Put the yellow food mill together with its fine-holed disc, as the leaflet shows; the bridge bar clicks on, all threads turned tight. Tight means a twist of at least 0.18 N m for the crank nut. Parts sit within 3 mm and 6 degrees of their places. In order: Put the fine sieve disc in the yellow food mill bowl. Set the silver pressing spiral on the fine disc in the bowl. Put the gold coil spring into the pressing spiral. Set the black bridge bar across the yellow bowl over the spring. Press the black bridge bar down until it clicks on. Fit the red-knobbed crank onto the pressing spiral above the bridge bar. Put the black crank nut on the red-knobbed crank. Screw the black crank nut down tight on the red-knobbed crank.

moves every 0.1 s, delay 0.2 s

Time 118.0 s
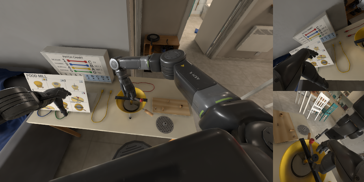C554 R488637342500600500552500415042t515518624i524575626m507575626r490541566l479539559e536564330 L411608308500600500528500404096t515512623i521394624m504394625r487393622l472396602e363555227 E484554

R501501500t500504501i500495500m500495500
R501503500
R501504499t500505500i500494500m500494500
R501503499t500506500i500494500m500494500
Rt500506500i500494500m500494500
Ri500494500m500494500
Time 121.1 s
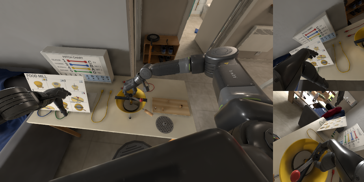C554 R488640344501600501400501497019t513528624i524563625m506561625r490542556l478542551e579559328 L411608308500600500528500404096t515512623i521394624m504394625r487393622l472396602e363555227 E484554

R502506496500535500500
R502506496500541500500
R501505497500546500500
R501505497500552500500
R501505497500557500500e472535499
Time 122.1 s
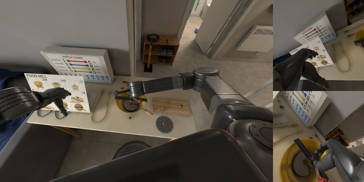C554 R488640344500600500483500598019t514528624i524563625m506561625r489543556l478542551e571581324 L411608309500600500528500404096t515512623i521394624m504394625r487393622l472396602e362555227 E484554

R499505498499559499500e447508499
R499505498499557499500i497487496e451481511
R499505499500553499500e456465516
R500504499500544499500e466470511
R500504500500534500500e477483504
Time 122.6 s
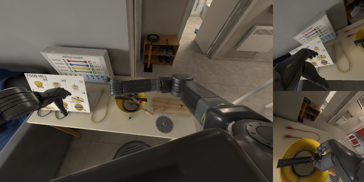C554 R488640343500600500570500572019t515529624i524564625m506561624r489543556l478542551e549586325 L411608309500600500528500404096t515512623i521394624m504394625r487393622l472396602e363555228 E484554

R500504500500520500500e487492501
hold
hold
hold
R501503500t504516495i498488496m500494498
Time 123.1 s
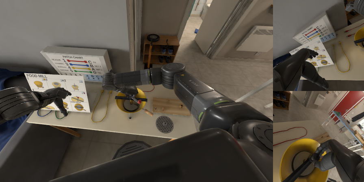C554 R488640343501600501595499531019t515529624i524565626m506561625r489543556l478542551e539577328 L411608309500600500528500404096t515512623i521394624m504394625r487393622l472396602e363555228 E484554

R501501500t501506499i499495499m500498500
R501498500t500499500i500501500m500501500
R500495500499498501500t500499500e500491503
R500493500499489502500t500499500i500502500m500502500e504480507
R501492500499478503500t500498500i500502500m500502500e510473510
R502494500498463503500t500495500i500504500m500506500r500500501l500500501e521474510
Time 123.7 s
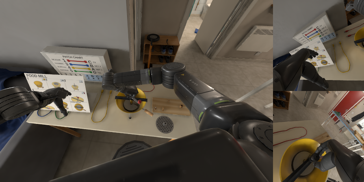C554 R488639343501600500595499532023t515527625i524566626m506563625r489543556l478542551e539576327 L411608308500600500528500404096t515512623i521394624m504394625r487393622l472396602e363555227 E484554

R502497500496451504500t500491500i500509500m500512500r500499504l500498504e530478508
R502499500495444504500t500493500i500507500m500513500l500499503
R502499501495441504500m500508500r500498507l500499504
R501499501495441502500m500501500r500500504
R500499500495442501500r500501504l501498504
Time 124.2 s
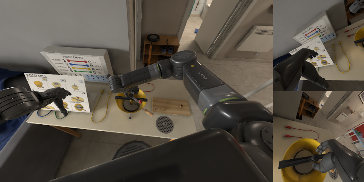C554 R488638343497600495559506580040t515519625i524575626m506575625r490542559l478541553e550565332 L411608308500600500528500404096t515512623i521394624m504394625r487393622l472396602e363555227 E484554

R499499500495442500500r500500502e536482498
R500499499496442500500r500500502l501499503
R500498500497442500500e525479497
R500498499497443500500r500499501
R500499500498447500500l500500501
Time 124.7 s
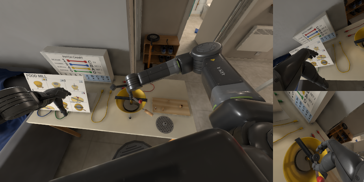C554 R488637343504599487478514597043t515518625i524576626m506576625r490541564l478539558e567557331 L411608308500600500528500404096t515512623i521394624m504394625r487393622l472396602e363555227 E484554

R500499500499451500500
R500499500500456500500r500500501
R500498500500458501500
R500499499500460501500
R500499499500460501500e502517499
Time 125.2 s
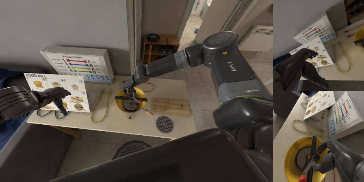C554 R488637343517598494410518539043t515518625i524576626m506576625r490540566l478539559e571548331 L411607308500600500528500404096t515512623i521394624m504394625r487393622l472396602e363554227 E484554

R501499498500458501500e505536497
R502499498499456502500e503547495
R503500498499451502500
R503499498498446503500
R502499499498442503500
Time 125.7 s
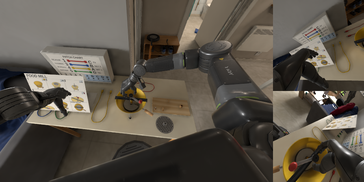C554 R488637343516599505405517474043t515518625i524576626m506576625r490541566l478539560e572558330 L411608308500600500528500404096t515512623i521394624m504394625r487393622l472396602e363555227 E484554

R501499499496441503500
R501499499496441503500e455506505
R501499500495442502500
R502499500495441501500e449496502
R502499501495442499500
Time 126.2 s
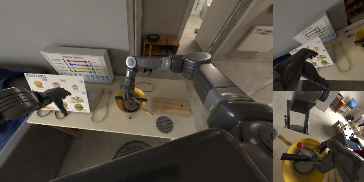C554 R488637342504600509461510408043t515518625i524576626m506576625r490541566l478539560e559567331 L411608308500600500528500404096t515512623i521394624m504394625r487393622l472396602e363555227 E484554

R501499501496450498500e453493498
R501499501496460497500
R501499501498476498500
hold
hold
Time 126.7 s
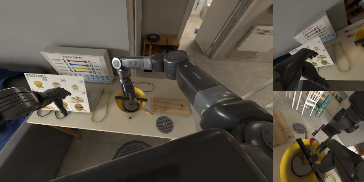C554 R488637342499600501544501410043t515518625i524576626m506576625r490541566l478539560e538565330 L411608308500600500528500404096t515512623i521394624m504394625r487393622l472396602e363554227 E484554

R502499500501500500500
hold
hold
R501501499t500505500i500493499m500496500
R501503499m500495500
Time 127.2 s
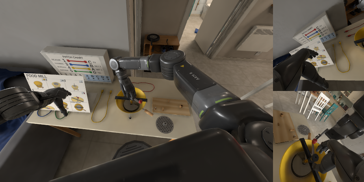C554 R488637343500600500552500415043t515518625i524576626m506576625r490541566l478539560e536565330 L411608308500600500528500404096t515512623i521394624m504394625r487393622l472396602e363555227 E484554

R501504499t500505500i500494500
Rt500505500i500495500m500495500
R502501500t500505500i500496500m500495500
Rt500505500i500494500m501495500
Rt500505500i500497500m501495500
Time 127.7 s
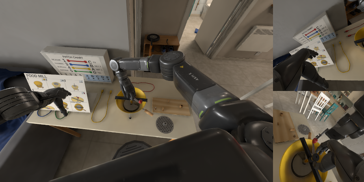C554 R488639342500600500552500415029t515524625i524567625m506569625r490541566l478539560e536566330 L411608308500600500528500404096t515512623i521394624m504394625r487393622l472396602e363555227 E484554

Rt500500499i499500500m500495500
Ri500500499m500495500
Rt500503499i500497499m500499499
Rt501512498i500493499m500498499r500500498l501500499
R501500499t502518496i499491498m500495497r500500497l501500497
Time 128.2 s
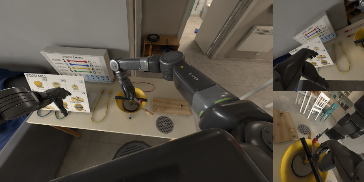C554 R488639343500600500552500415024t515525624i524566625m506563626r490541566l478539560e536566330 L411608308500600500528500404096t515512623i521394624m504394625r487393622l472396602e363555227 E484554

R501501499
R501503499500502500500r500500497
R501504499500510500500t502516496i498490497m499494498r500500497l501501497
R501505499500522500500t502518495m499493498
R502505500500538500500t503520494i498489496m499493497r500500497e523506502
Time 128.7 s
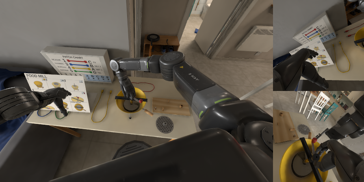C554 R488639343500600500551500414021t514528624i524565626m507563625r490540563l479539557e536566330 L411608308500600500528500404096t515512623i521394624m504394625r487393622l472396602e363555227 E484554

R502505499500550501500t505520494i498488497m500493497r500501497l500500498e537506503
R502505499500557501500l500500498e548505502
R502504499500559501500r500501497l500500498e554506500
R502505499500559500500e557505496
R502505498500559500500e557503493
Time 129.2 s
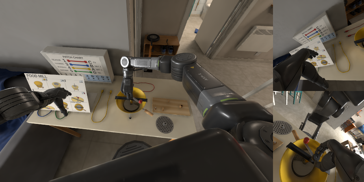C554 R488640343500600501494501400019t512529624i524564625m506562624r490541559l479540553e548568331 L411608309500600500528500404096t515512623i521394624m504394625r487393622l472396602e363555228 E484554

R502505498500559500500t507520494r500501499l500501499e554498491
R503505498500558501500e549494490
R503504498499552501500e540490491
R502504497499544501500e525481496
R502505497500539501500
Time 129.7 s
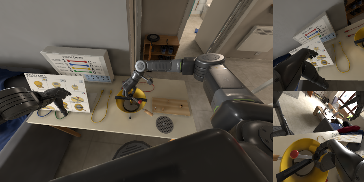C554 R488640344501600501411502455019t513529624i524564626m506562624r490542557l478541551e572566329 L411608308500600500528500404096t515512623i521394624m504394625r487393622l472396602e363555227 E484554

R502505497500535501500
R502505496499532501500e508493498
R502505496499531500500e510507495
R501505496499531500500t507520494i497488496m500494498r499501499l500501500
R501505496500535500500
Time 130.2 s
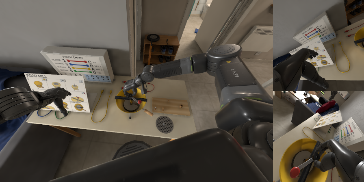C554 R488640344500600501401500512019t513529624i524564626m506562624r490542557l478541551e580557328 L411608308500600500528500404096t515512623i521394624m504394625r487393622l472396602e363555227 E484554

R501505496500540500500
R501505497500546500500
R500505497500552500500e485538495
R500505497500557500500e472535499
R500505497500559500500e461533501
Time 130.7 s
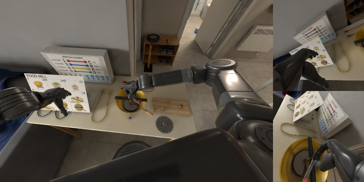C554 R488640343500600501426500568019t514529624i523564626m506562624r489543556l478542551e583569324 L411608308500600500528500404096t515512623i521394624m504394625r487393622l472396602e362555227 E484554

R500505497500559500500e454532501
R499504498500559500500e449531499
R499504498500559500500t508520494i498487496e447529496
R499504498500559500500e447527492
R499505498499558499500e448508499
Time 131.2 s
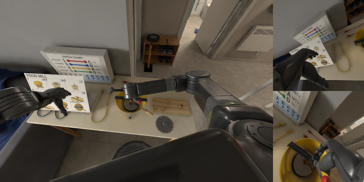C554 R488640343500600501512499599019t514529624i523564626m506562624r489543556l478542551e567583324 L411607308500600500528500404096t515512623i521394624m504394625r487393622l472396602e363555228 E484554

R499505498499556499500e451480511
R499504499500552499500e457464516
R500503500500544500500e467470511
R500503500500535500500t506520494m500495499e477482504
R500503500499520500500
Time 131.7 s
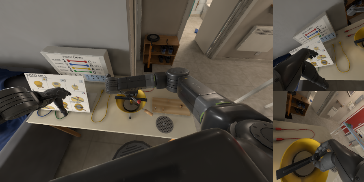C554 R488640343500600501585499553019t515529624i523565626m506562624r489543556l478542551e545582326 L411608309500600500528500404096t515512623i521394624m504394625r487393622l472396602e363555228 E484554

hold
hold
R501504500
hold
R501503500t502510498i499493498m500498500
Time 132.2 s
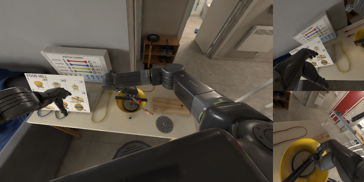C554 R488640343501600500595499532020t516529624i523565626m506562624r489543556l478542551e539578327 L411608309500600500528500404096t515512623i521394624m504394625r487393622l472396602e363555228 E484554

R501502500t499500500i500499500m500500501
R501499500t500499500i500501500m500501500e499496502
R501496500t500499500i500502500m500502500e499492503
R500493500500495501500t501498500i500502500m500502499e501484506
R501491500500485502500t501498500i500503500m500503500e507478508
R502493500498470503500t500492500i500508500m500510500r500498503l501498502e516476509
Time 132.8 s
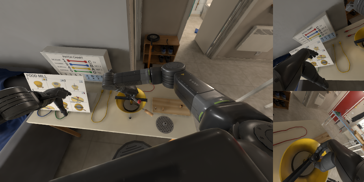C554 R488640343501600500595499532024t515526624i524567626m506564625r489543556l478542551e539576327 L411608308500600500528500404096t515512623i521394624m504394625r487393622l472396602e363555227 E484554

R502495500497456504500m500513500r501497504l500499503e527476509
R502498500496447504500m500510500r501498506l501498506e533479507
R502499500495442504500m500503500l500500504
R501499500494442503500l500500502
R500499500494442502500r500500502l500500502
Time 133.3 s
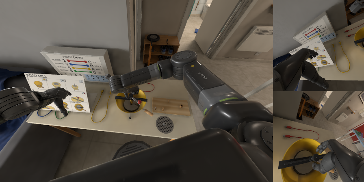C554 R488638343497600495559506580042t515519624i524575626m506577625r490540561l478540555e548566331 L411608308500600500528500404096t515512623i521394624m504394625r487393622l472396602e363555227 E484554

R500499500495442501500r500500502
R500499500496442500500e535482497
R500499500497441500500r500500502l500500501
R499499499497442499500e522480497
R499499499498444500500
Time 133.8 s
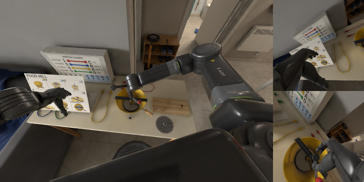C554 R488638343506599487469515594042t515518624i524576626m506576625r490540564l478540558e566558331 L411608308500600500528500404096t515512623i521394624m504394625r487393622l472396602e363555227 E484554

R499498500499449500500l501499501e505478500
R500499500499454500500
R500499500499458500500
R500498499499460501500
R501499499500460501500e500508500
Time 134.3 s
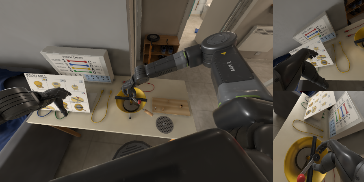C554 R488638342517598494410518539042t515518624i524576626m506576625r490540566l479539559e571549331 L411608308500600500528500404096t515512623i521394624m504394625r487393622l472396602e363554227 E484554

R501499499500459502500e505528498
R502499498500457502500e508545495
R502499498499453502500e500547495
R503499499499448502500
R502499499498444503500
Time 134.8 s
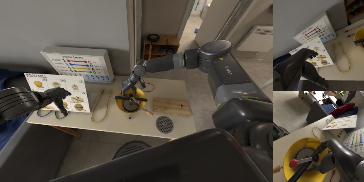C554 R488638342516599504405516475042t515518624i524576626m506576625r490540566l479539560e572555330 L411608308500600500528500404096t515512623i521394624m504394625r487393622l472396602e363555227 E484554

R501499499497442503500
R501500499496441503500e458506505
R501500499495441502500
R502499500495441501500
R502499500494441500500e447495500
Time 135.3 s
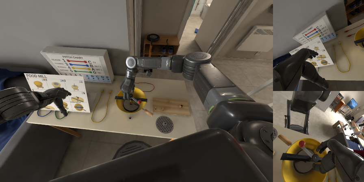C554 R488638342504600509462510408042t515518624i524576626m506576625r490540566l479539560e561566331 L411608308500600500528500404096t515512623i521394624m504394625r487393622l472396602e363555227 E484554

R502499501495445499500
R501498502496456498500
R501499501498468498500
R502499501499483498500
hold
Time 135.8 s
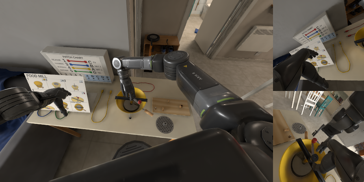C554 R488638342499600500543501410042t515518624i524576626m506576625r490540566l479539560e540566330 L411608308500600500528500404096t515512623i521394624m504394625r487393622l472396602e363555227 E484554

hold
R501499500501500500500
hold
Rt500502500i500497499m500499500
R501501499t500505500i500493499m500496500
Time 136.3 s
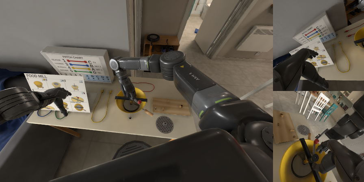C554 R488638343501600500552500415042t515518624i524576626m506576625r490540566l479539560e536565330 L411608308500600500528500404096t515512623i521394624m504394625r487393622l472396602e363555227 E484554

R501503499i500494500m500496500
R502504499t500504500i500496500m500496500
R502503500t500504500i500496500m500496500
Rt500504500i500495500m500496500
Rt500504500m500496500
Rt500504500i500495500m500496500
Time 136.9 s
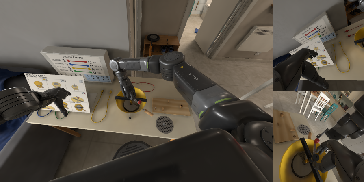C554 R488639343501600500552500415031t515524624i524568625m506571625r490540566l479539560e536566330 L411608308500600500528500404096t515512623i521394624m504394625r487393622l472396602e363555227 E484554

Rt500499500i500501500m500496500
Rt500499500i500501500m500496501
R501500499m500498501
Rt500509498i499494499m500498499
Rt501516496i499491498m500496497r500500497l500500497
R501501499t501511498i499493499m500497498
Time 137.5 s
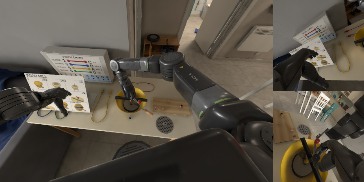C554 R488639343501600500552500415026t515525625i524566626m506565626r490540566l479539560e536566330 L411608308500600500528500404096t515512623i521394624m504394625r487393622l472396602e363555227 E484554

R501503499t501511498i499493498m500496498l501500497
R501504499500508500500t501512497i499492498m499494498r500500497l501501497e502501500
R501504499500520501500t501515496i499491497e509502502
R501504500500535501500t502517495m500493497r499500497l500500498
R501504500500548501500t503519495i498490497r499500497l500500498
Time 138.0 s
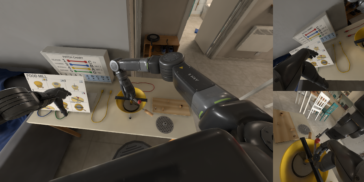C554 R488640343501600500550500413022t515527624i524564625m506565625r491540562l479539556e536566330 L411608308500600500528500404096t515512623i521394624m504394625r487393622l472396602e363555227 E484554

R502504499500556500500t504519494m500492497l500500498e545508502
R502504499500559500500r500501497l500501498e553506500
R502504499500559500500e557503497
R501504499500559501500e557502494
R502504499500560501500i497489497m500493498r500501499l500501499e557498491
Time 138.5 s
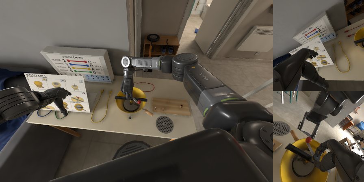C554 R488640343501600501488501401021t514528624i525564625m506564624r490540558l479540553e552568331 L411608309500600500528500404096t515512623i521394624m504394625r487393622l472396602e363555227 E484554

R502504499500559501500e551495490
R502504498500553501500e541491491
R501504499500545501500r500502499e527483495
R502505499500539501500e516477499
R502505499500536500500e508476501
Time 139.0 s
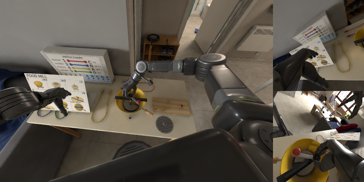C554 R488640343501600501409501459021t514528624i524564625m506564624r490542556l478541551e575566328 L411608308500600500528500404096t515512623i521394624m504394625r487393622l472396602e362555227 E484554

R502505498500533500500e507489499
R502505498499530500500e510508495
R502505498499529500500e513524491
R502505498500533500500e512532489
R502505498500539500500
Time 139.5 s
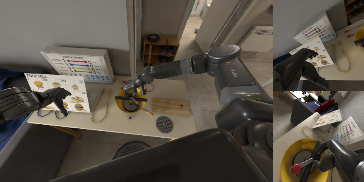C554 R488640343500600501401500514021t514528624i524564625m506564624r490543556l478541551e581559327 L411608309500600500528500404096t515512623i521394624m504394625r487393622l472396602e363555227 E484554

R501505499500545500500
R501505499500551500500t506519495
R501505499500556500500e476536497
R501505499500559500500e464534500
R501505499500560499500e455532501
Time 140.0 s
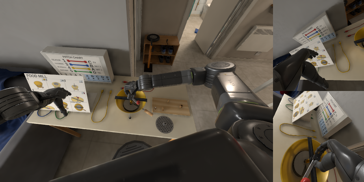C554 R488640343500600500423500564021t513528624i524564625m506564624r490543556l478541551e583573323 L411608308500600500528500404096t515512623i521394624m504394625r487393622l472396602e362555227 E484554

R501505499500560499500e450532498
R501504499500559499500e448530495
R501504499500558499500e448528492
R501505498500557499500i498488496m500494498e449513497
R501505498499556499500e451483511
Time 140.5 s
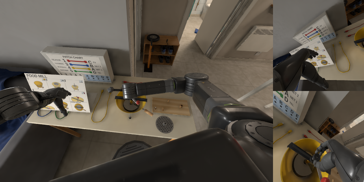C554 R488640343499600500515500599021t515528624i524564625m506564624r490543556l478541551e564588323 L411608309500600500528500404096t515512623i521394624m504394625r487393622l472396602e363555228 E484554

R501504499500555499500e455462519
R501504499500548499500e463464515
R501504499500539500500e473476508
R502503499499525500500e484488503
R502503499499513500500
